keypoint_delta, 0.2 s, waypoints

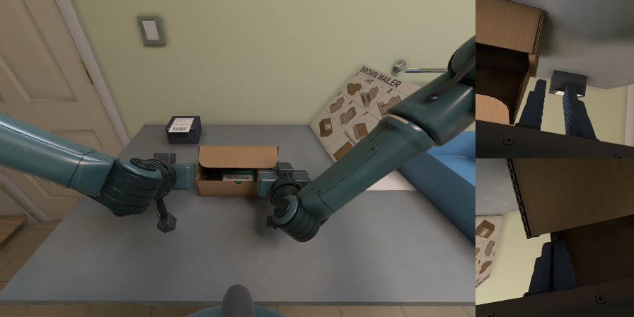R 104 323 389, 2 24 97, -100 -1 2, 2. L -144 305 345, -1 58 81, -100 -2 1, 22. Base. Head 0 38. Camera 416, 0 61 79, 100 0 0

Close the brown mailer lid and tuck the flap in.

R500500500496500500505500500 L486458526508541465507543457 B500500500
